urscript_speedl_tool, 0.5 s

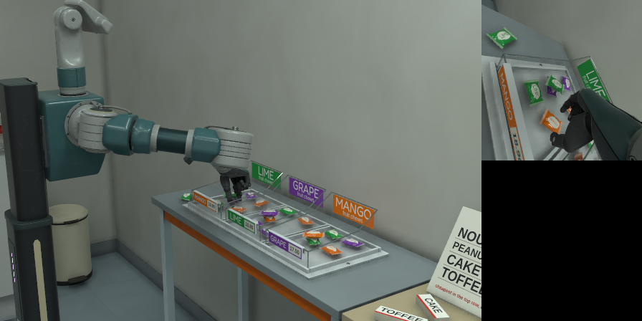R -24 671 1990, 19 98 -8, 37 1 93, 28, tips 15 17 124, 15 76 125, 6 43 74, -10 40 66, -22 39 59. Base. Camera 713, 0 26 97, 100 1 0

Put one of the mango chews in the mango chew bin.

speedl(in_tool([0.009, 0.002, 0.047, 0.00, 0.00, 0.00]), a=5)
rq_move(200)
set_thumb([0.000, 0.011, 0.000])
set_index([0.000, -0.008, 0.000])
set_middle([0.000, 0.000, 0.000])
set_ring([0.000, 0.000, 0.000])
set_little([0.000, 0.000, 0.000])
set_base([0.000, 0.000, 0.000])
